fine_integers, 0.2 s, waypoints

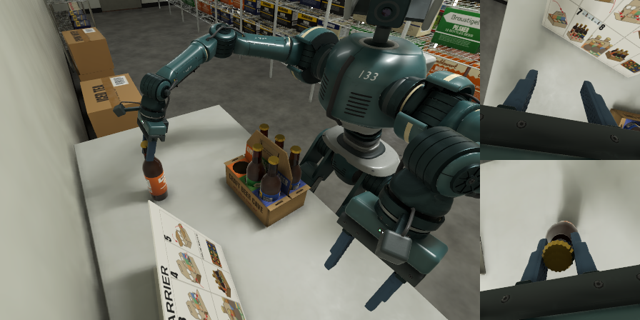R 660 -216 989, 30 1 -95, 2 -100 0, 31. L 506 392 1121, 31 1 -95, 11 -99 2, 61. Base. Camera 743 464 1507, -39 -65 -65, -86 51 1
65995,-21567,98918,-31010,-293,-4802,3091,50580,39191,112105,30938,1733,5008,6119,0,0,0

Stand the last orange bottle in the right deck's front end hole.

65985,-21573,98920,-30999,-278,-4830,2003,50571,39179,112117,30939,1731,5009,6119,-6,-6,1
